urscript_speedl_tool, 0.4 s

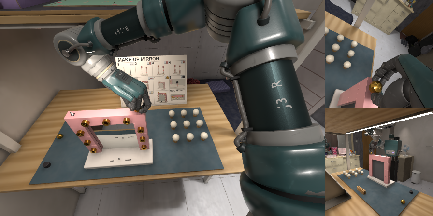R -83 305 309, 0 100 0, 98 0 -19, 17, tips 12 31 124, 24 63 125, 6 63 125, -10 41 57, -22 41 52. Base. Head -17 45. Camera 594, 0 71 71, 100 0 0

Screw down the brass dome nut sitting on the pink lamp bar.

speedl(in_tool([-0.002, 0.000, -0.010, -0.01, 0.00, -0.14]), a=5)
rq_move(245)
set_thumb([-0.012, -0.055, 0.023])
set_index([0.007, 0.031, 0.012])
set_middle([0.002, 0.023, 0.011])
set_ring([0.000, 0.000, 0.000])
set_little([0.000, 0.000, 0.000])
set_base([0.000, 0.000, 0.000])
set_head([0.00, 0.00])
